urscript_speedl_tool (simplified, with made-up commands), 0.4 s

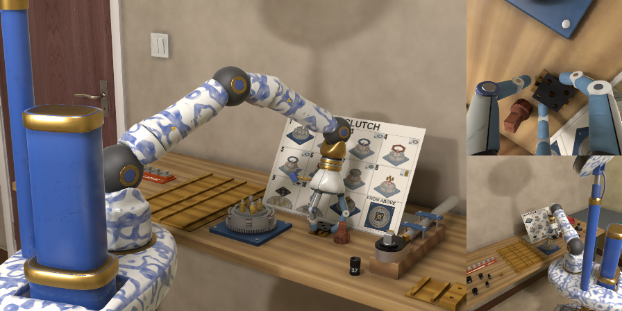R 226 675 1641, -16 97 -20, 60 26 76, 53, tips 0 -32 145, 32 16 146, -32 16 146. Base. Camera 693, 0 28 96, 100 0 0

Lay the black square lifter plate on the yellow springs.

speedl(in_tool([0.013, -0.028, -0.069, 0.01, 0.00, -0.02]), a=5)
rq_move(186)
set_thumb([0.000, 0.000, 0.000])
set_index([0.000, 0.000, 0.000])
set_middle([0.000, 0.000, 0.000])
set_base([0.000, 0.000, 0.000])
